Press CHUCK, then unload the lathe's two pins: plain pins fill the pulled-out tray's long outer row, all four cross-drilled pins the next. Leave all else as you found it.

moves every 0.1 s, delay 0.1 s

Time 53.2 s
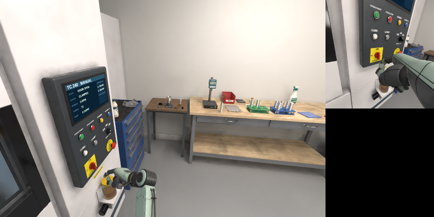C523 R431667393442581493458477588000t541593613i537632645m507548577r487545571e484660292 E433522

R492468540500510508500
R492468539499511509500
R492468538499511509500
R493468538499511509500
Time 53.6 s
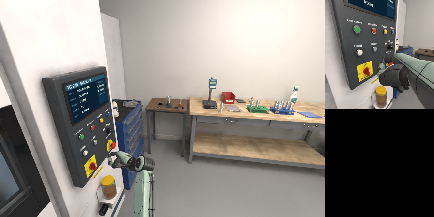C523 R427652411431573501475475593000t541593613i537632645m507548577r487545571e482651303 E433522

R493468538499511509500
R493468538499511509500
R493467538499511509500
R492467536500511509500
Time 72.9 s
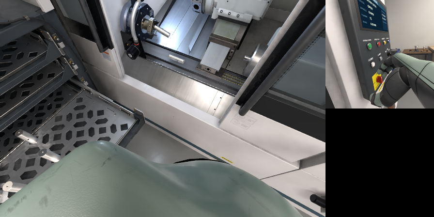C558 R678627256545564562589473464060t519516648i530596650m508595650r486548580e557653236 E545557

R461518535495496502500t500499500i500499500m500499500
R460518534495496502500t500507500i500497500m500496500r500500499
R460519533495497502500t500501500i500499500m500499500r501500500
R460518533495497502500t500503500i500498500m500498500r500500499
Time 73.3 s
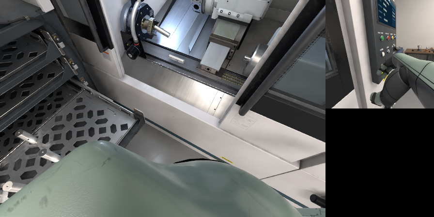C558 R661635271541570559591472470056t519518649i530593650m508592650r486548580e542660242 E545557

R460517534495496502500t500499500i501500500m500502500r500500501
R460517533495496502500
R460516532495496503500
R459515532496495503500
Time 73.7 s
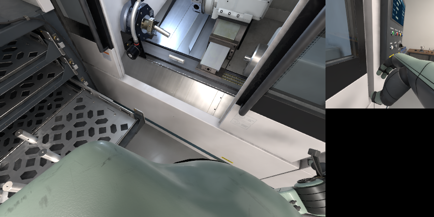C558 R643643285537575555593472476053t519520649i531592650m508592650r487548580e527664245 E545557

R458514532496494502500
R457513531495494502500
R457512530495494502500
R457512530496494502500
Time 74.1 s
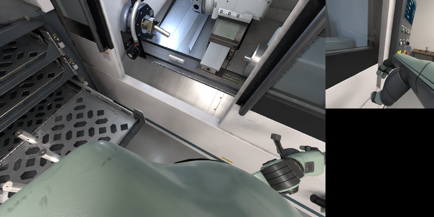C558 R624649298531580551595473484053t519520649i531592650m508593650r487548580e514666244 E545557

R456511530497493503500
R455509529497493502500
R455508529497492502500
R455507529497492501500
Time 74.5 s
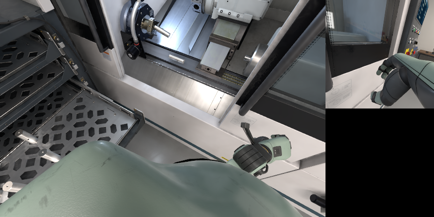C558 R604654311525584549597474494053t519520649i531592650m508593650r487548580e505666239 E545557

R455505528498492501500
R454504529499491500500
R455502530500490499500
R456500532501488497500
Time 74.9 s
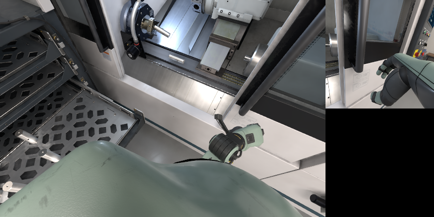C558 R583656323520586548596474506053t519520649i531592650m508593650r487548580e501666233 E545557

R459498535503487496500
R464495539506487494500
R469492541508486493500
R474490541509486492500
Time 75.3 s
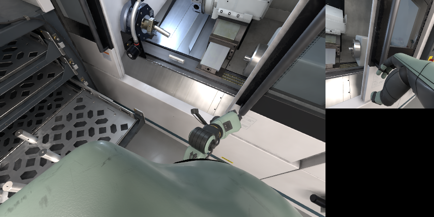C558 R563655341517581556591465523053t519520649i531592650m508593650r487548580e503666229 E545557

R478488540511486492500
R480487538512486492500
R482486535512487492500
R484487531512489492500
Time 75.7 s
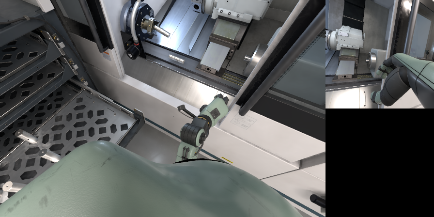C558 R553649358514570570579449534053t519520649i531592650m508593650r487548580e505666231 E545557

R486488526511490493500
R489491519509492495500
R492493513507495497500
R496496507504497499500
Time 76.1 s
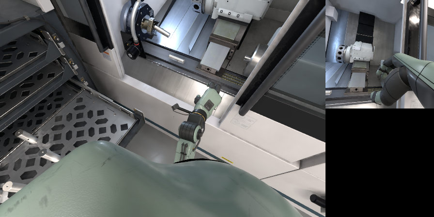C558 R547644368511558581569438536053t519520649i531592650m508593650r487548580e505666232 E545557

hold
hold
hold
hold
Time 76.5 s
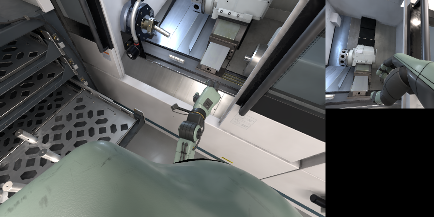C558 R546643369509556582568436536053t519520649i531592650m508593650r487548580e505666233 E545557

B502500503
B506500510
B510500517
B514500524
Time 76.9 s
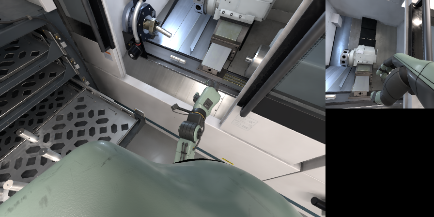C558 R547643370509556582568436536053t519520649i531592650m508593650r487548580e505666233 E545557

R500500502 B517500530
B521501536
B525501542
B528501547
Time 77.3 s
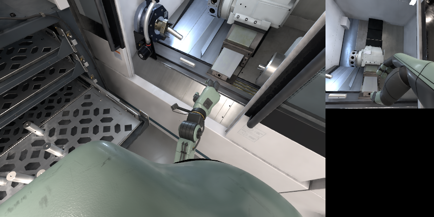C558 R546643370509556582568436536053t519520649i531592650m508593650r487548580e506666233 E545557

R500501501 B530501552
B533502557
R499500500 B535502560
B537502562
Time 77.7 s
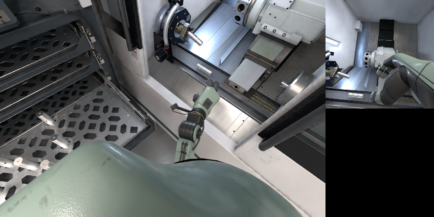C558 R546643370509556582569437536053t519520649i531592650m508593650r487548580e505666233 E545557

B538502564
B539503567
B540503568
B541503566
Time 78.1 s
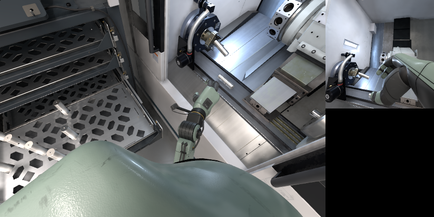C558 R546643370509556582569437536053t519520649i531592650m508593650r487548580e504666231 E545557

B540503565
B539503565
B538502563
B536502560
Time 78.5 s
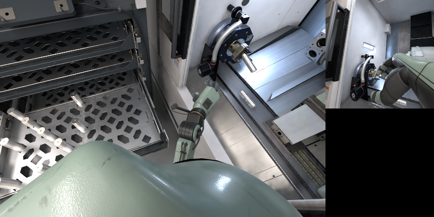C558 R546643370509556582569437536053t519520649i531592650m508593650r487548580e504666231 E545557

B534502559
B532502555
B530502550
B527502544
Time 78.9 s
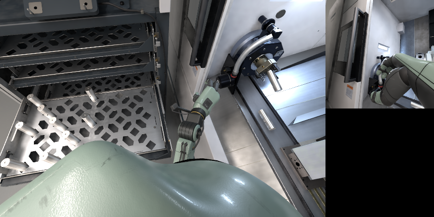C558 R546643370509556582569437536053t519520649i531592650m508593650r487548580e505666233 E545557

B523501538
B520501532
R500499499 B516501528
B512501522
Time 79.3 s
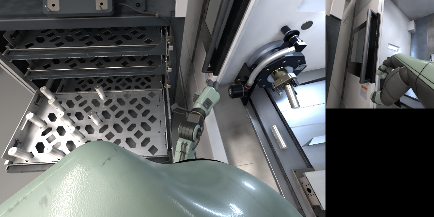C558 R546643370509556582569437536053t519520649i531592650m508593650r487548580e505666232 E545557

B508501515
R500500499 B505501508
hold
hold
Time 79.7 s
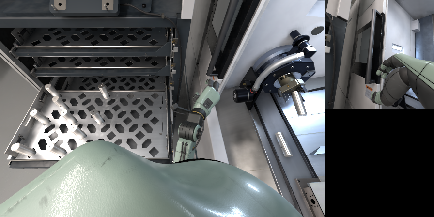C558 R546643370509556582569437536053t519520649i531592650m508593650r487548580e505666233 E545557

R500499499
hold
hold
hold
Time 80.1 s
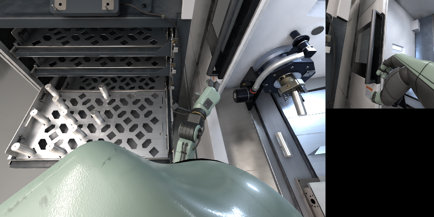C558 R547643369509556582568436536053t519520649i531592650m508593650r487548580e505666233 E545557

R509501499500502500500
R519503499499504500500
R530505498499506501500
R539507496499508501500
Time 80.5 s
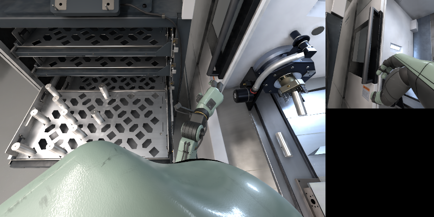C558 R552644369512557581570437533053t519520649i531592650m508593650r487548580e505666234 E545557

R546508494498509501500
R549508492498510501500
R550508492498510501500
R550508491498510501500
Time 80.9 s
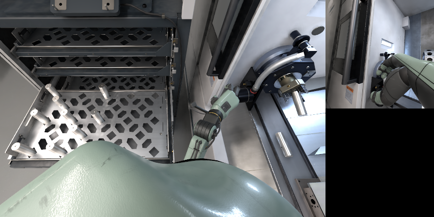C558 R576648366523560577576440524053t519520649i531592650m508593650r487548580e507666240 E545557

R550508491498510501500
R550508491497510501500
R550507491497509501500
R550507491498509501500
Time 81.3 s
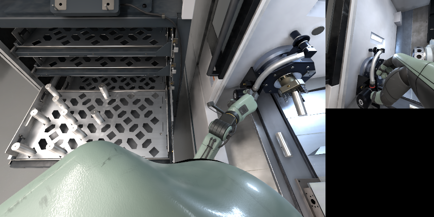C558 R595651363530562572579442517053t519520649i531592650m508593650r487548580e510666246 E545557

R550507491498509501500
R550507490497509501500
R550506490497509501500
R550506490498509501500
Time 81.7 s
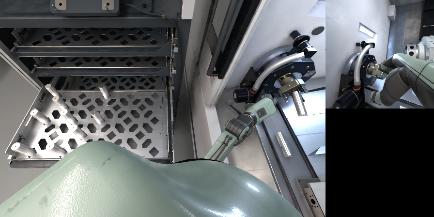C558 R620655358538566565582444508053t519520649i531592650m508593650r487548580e520665255 E545557

R550506489498508501500
R550506488497508502500
R550505488497508502500
R550505488497508502500
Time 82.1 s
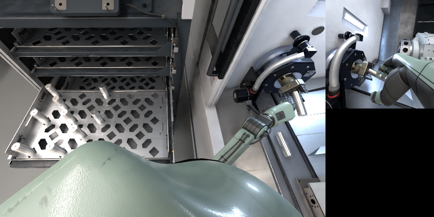C558 R640657354543569559584446501053t519520649i531592650m508593650r487548580e528662260 E545557

R550504487497507502500
R550504487497507502500
R549504489497507502500
R546504492498506502500
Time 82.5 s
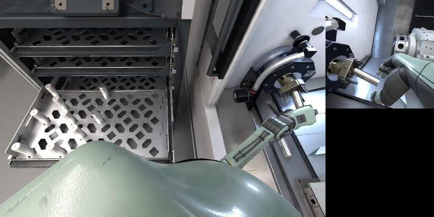C558 R665660348546573551586450494053t519520649i531592650m508593650r487548580e545655268 E545557

R539504498498505502500
R531505506498504501500
R520505511
R510504513
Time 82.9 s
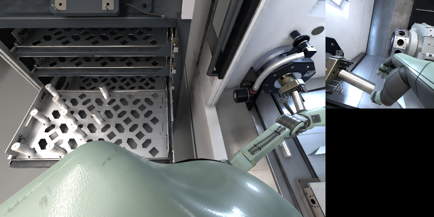C558 R679662349547575547587451490053t519520649i531592650m508593650r487548580e555648274 E545557

R503502509
hold
hold
R499500500
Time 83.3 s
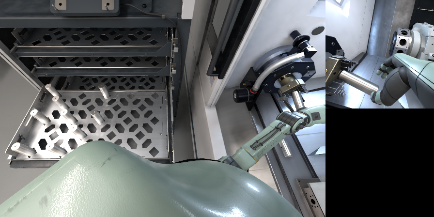C558 R680663351547575547587451490053t519520649i531592650m508593650r487548580e557647275 E545557

hold
R495502501
R491503502500501501500
R494503505
R500502508
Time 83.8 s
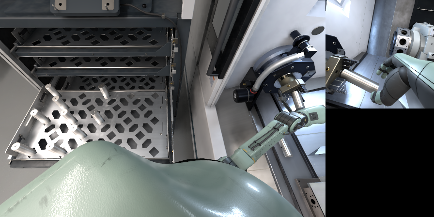C558 R678664351547575546587452490053t519520649i531592650m508593650r487548580e555648275 E545557

R504504515
R506507522
R507507524
R506506523t500502500i499498500m500498500
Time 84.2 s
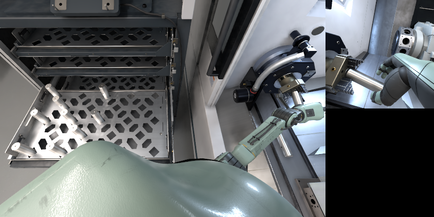C558 R679666359547575546587452490053t519520649i531592650m508593650r487548580e559643281 E545557

R505504519t500505500i499494500m500495500
R504504515t500508500i500491500m500491500
R503503510t500511500i500490500m500490500
R502501505t500511500i500489500m500489500
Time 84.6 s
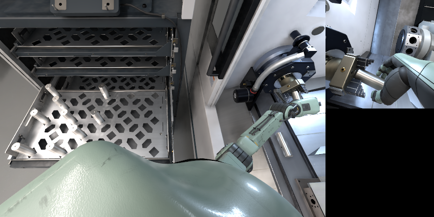C558 R681668366547575546587452490044t520524649i530587650m508588650r487548580e562639285 E545557

R500501502t500510500i500501500m500501500
R498501502t500503499i500497499m500498499r500500499
Rt501513496i499492497m500493496r500500497
R500501502t503521493i498484496m499485495r500500496
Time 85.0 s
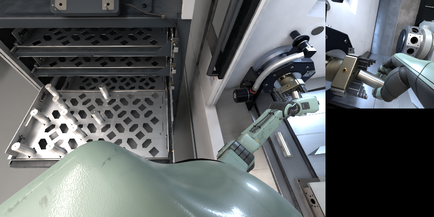C558 R682668368547575546587452489034t519532649i531585651m508585651r487548580e562638287 E545557

Rt503523493i498484496m499485495
Rt503524492i498483496m499485495r500500496
hold
Rr500500497
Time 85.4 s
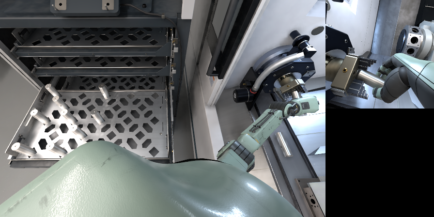C558 R682668368547575546587452489032t519532648i531583650m508583650r487549575e562638287 E545557

R499500501499499500500r500501497
R498498501495499500500
R498496502492500500500t503525493r500501497
R498493502489500500500
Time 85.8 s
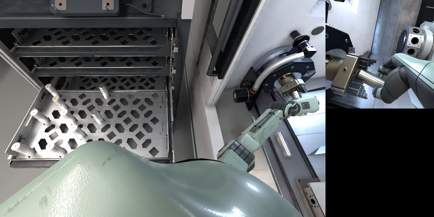C558 R682668368547576544587451491032t520532648i531583650m507582650r487549572e562637287 E545557

R499490502487500500500i499485496r500501497
R499489502488500499500
R498489501491499499500t500528491m500489496r500501498
R498491494495499500500
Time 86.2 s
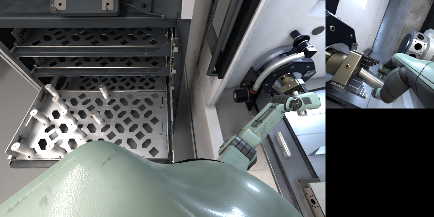C558 R682667367548583529587450500032t521530649i531581650m507580649r487551568e563634290 E545557

R499492486
R500493475499500499500
R499492469
R494493470500499498500
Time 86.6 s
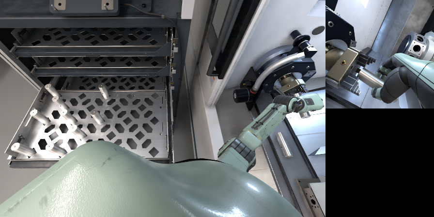C558 R682666361547584526587451501032t521529649i531581650m508580649r487551568e562637286 E545557

R487490476499498497500
R474491486496497496500i498489497r500501500
R461492494494496494500
R451494500493494493500
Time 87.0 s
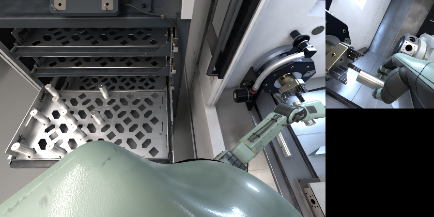C558 R676665351550583525585448505032t518529649i531579649m508580650r487551568e555646279 E545557

R446492503492494492500
R445491504492494492500
R445491505492494493500
R445490504492494493500
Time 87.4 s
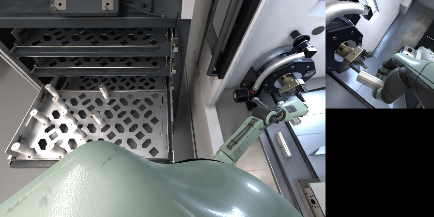C558 R655663351557580521578440519032t518529649i530580650m508580650r487552568e539656271 E545557

R445489503493494492500
R445489502493494492500
R445490502493493493500
R445489502493493493500
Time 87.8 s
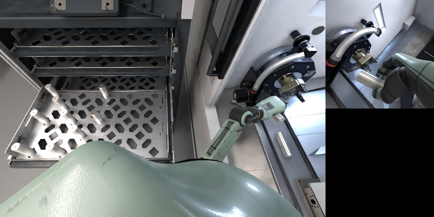C558 R631661352564575517568434532032t519529649i530580650m508580650r487552568e525662263 E545557

R446489501492493493500
R445490501492493493500
R445491500493492493500
R445491499493492493500
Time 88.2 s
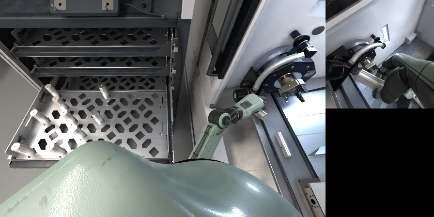C558 R608657352570570516557432546032t519529649i530580650m508580650r487552568e514665254 E545557

R445491498493492493500
R446491498493491493500
R446492497493491493500
R446492495493491493500
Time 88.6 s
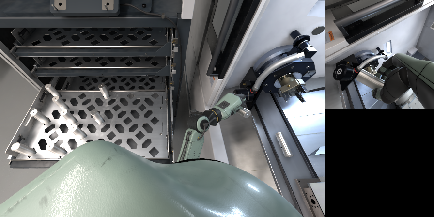C558 R582654352575563519541433561032t520529649i530580650m508579650r487552568e507666239 E545557

R446492494493490493500
R446493492493489493500
R446493490493489492500
R447493487494489492500
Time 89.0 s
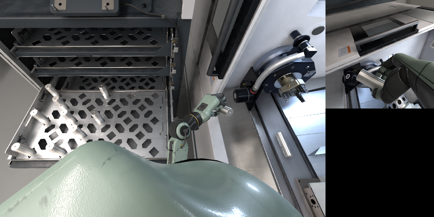C558 R559652349579557524524436573032t520529649i530580650m508579649r487552568e507666227 E545557

R448493485494488492500m500491496
R449494483494488492500
R450495481494487492500
R453496480494486492500
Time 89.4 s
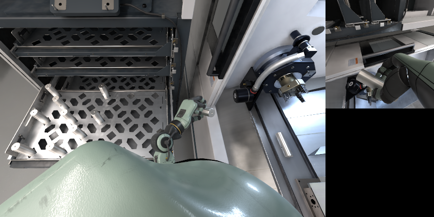C558 R540650343580550532505440580032t521529649i530580650m508579649r487552568e512664218 E545557

R456497479495486492500
R458498478495486492500
R460499477495486492500
R463501477495485492500
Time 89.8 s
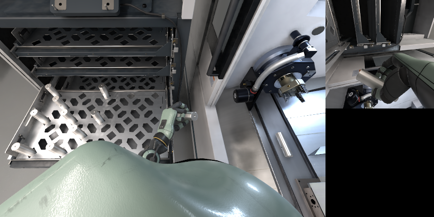C558 R520649335578544545481448583032t521529649i530580650m508579649r487552568e525660210 E545557

R465503476495485492500t499530491i499489497m499491497
R468506476495484492500
R471508477495484491500
R473510477495484492500
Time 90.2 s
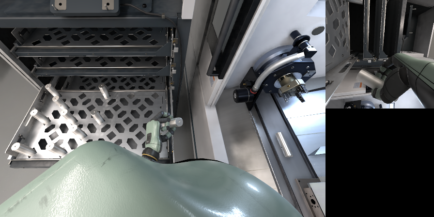C558 R504651325570538560456457579032t521529649i531580650m508580650r487552568e542655209 E545557

R475511477495484492500
R478513478495485492500
R481515478495485492500
R483518478495485491500t498529490
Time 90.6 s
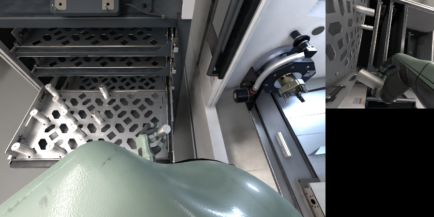C558 R493657316559535573434469569032t521529649i531580650m508580650r487552568e559649217 E545557

R486521479496485491500
R489523483497487493500
R492525486497489494500
R496522490498493495500t497528491m500489496
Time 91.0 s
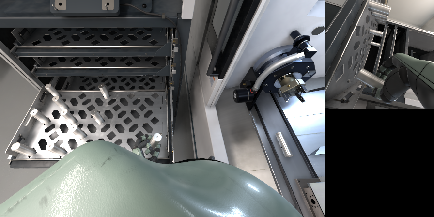C558 R486668307545534583416483552032t521530648i531581650m508581650r487552568e572643232 E545557

R499517494499496497500
R499510497
hold
hold
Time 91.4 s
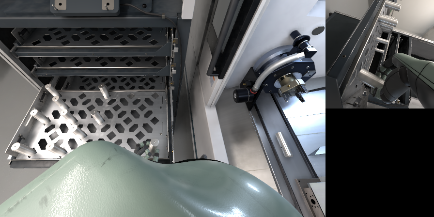C558 R485675305541533585413487548032t521531648i531581650m509581650r487552568e573642235 E545557

hold
hold
R501498500
R502499501
